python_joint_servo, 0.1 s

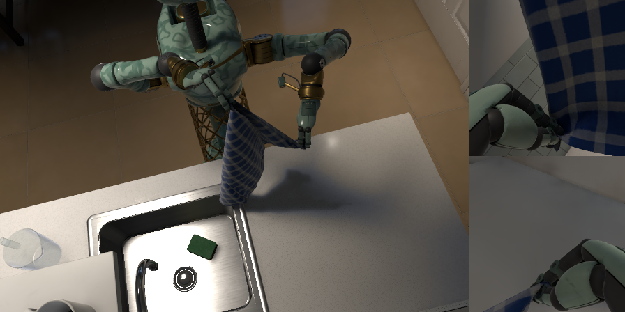R joints 149 23 83 89 45 39 -93, 430 40 1489, 82 48 -31, 27 16 95, 0, tips 10 37 104, 18 39 104, 2 41 107. L joints 124 67 96 108 -93 -65 30, 449 202 1245, 40 -13 -91, -86 28 -42, 0, tips 11 -38 104, 19 -41 105, 3 -39 106. Torso joints 749. Camera 874 36 2182, -42 -1 -91, 21 97 -11
right.servo_j([2.609, 0.397, 1.454, 1.557, 0.787, 0.689, -1.620])
right.gripper.move(0.000)
right.move_thumb(0.010, 0.037, 0.104)
right.move_index(0.018, 0.039, 0.104)
right.move_middle(0.002, 0.041, 0.107)
left.servo_j([2.167, 1.166, 1.667, 1.891, -1.630, -1.127, 0.523])
left.gripper.move(0.000)
left.move_thumb(0.011, -0.038, 0.104)
left.move_index(0.019, -0.041, 0.105)
left.move_middle(0.003, -0.039, 0.106)
torso.move(0.749)

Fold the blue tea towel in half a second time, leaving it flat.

right.servo_j([2.611, 0.393, 1.454, 1.556, 0.790, 0.692, -1.620])
right.move_thumb(0.016, 0.066, 0.088)
right.move_index(0.015, 0.021, 0.094)
right.move_middle(0.005, 0.028, 0.099)
left.servo_j([2.168, 1.172, 1.668, 1.888, -1.621, -1.126, 0.513])
left.move_thumb(0.016, -0.067, 0.089)
left.move_index(0.015, -0.020, 0.094)
left.move_middle(0.005, -0.029, 0.099)
